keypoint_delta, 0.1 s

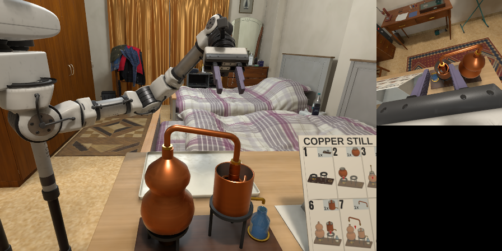R 106 94 533, 8 63 -77, -100 0 -9, 44. Base. Camera 477, 1 34 94, 100 -3 0

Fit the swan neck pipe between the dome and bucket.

done
